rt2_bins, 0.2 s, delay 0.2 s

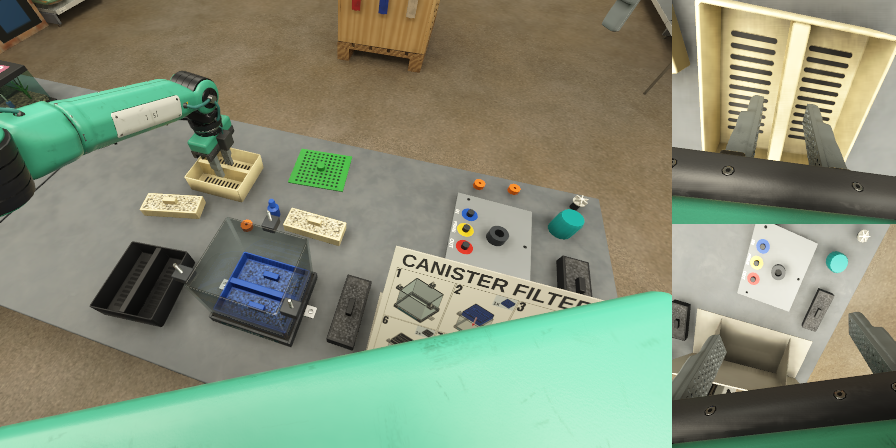R 458 -472 464, 0 0 -100, 0 -100 0, 110. L 747 157 44, -1 1 -100, 88 -48 -1, 36. Base. Camera 126 -16 633, 55 -11 -83, -19 -98 0

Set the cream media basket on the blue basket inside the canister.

0 128 128 128 128 128 128 0 128 128 128 128 128 128 255 128 128 128
